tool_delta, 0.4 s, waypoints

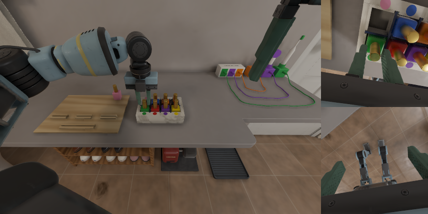R 195 77 142, 0 100 0, 93 0 -36, 110. L -67 313 383, -1 100 0, 100 1 0, 26. Base. Camera 406, 0 67 74, 100 0 0

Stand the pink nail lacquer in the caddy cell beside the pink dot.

R500500500 L519476452 B500500500
